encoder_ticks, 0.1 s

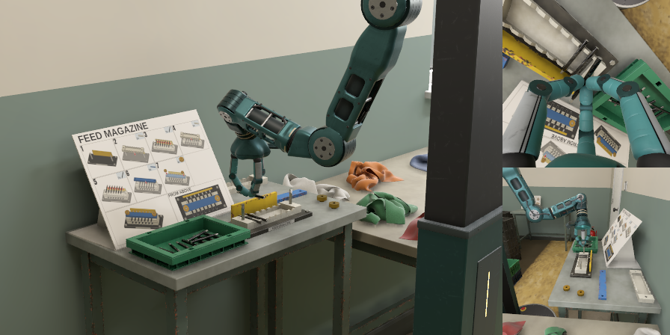R joints -11 16 96 -43 -109 -100, 466 1 105, 1 0 -100, -9 100 0, 3, tips 0 -12 152, 7 4 150, -7 4 150. Torso joints 836. Base. Camera -785 1507 707, 61 -74 -27, -77 -64 0
1928,2229,3137,1564,806,910,3,0,-12,152,7,4,150,-7,4,150,836,0,0,2048

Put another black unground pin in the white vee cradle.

1981,2228,3096,1570,810,959,0,0,-9,150,4,3,149,-4,3,149,836,0,0,2048
